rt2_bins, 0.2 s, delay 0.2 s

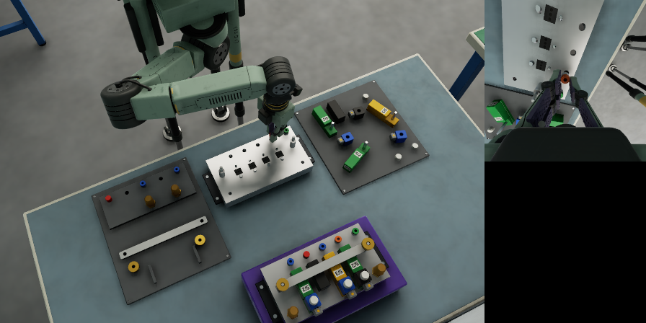R 538 70 76, 0 0 -100, -95 -30 0, 14. Base. Camera 1079 -246 1149, -41 17 -90, 41 91 -2

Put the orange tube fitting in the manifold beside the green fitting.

0 128 128 125 128 128 127 255 128 128 128
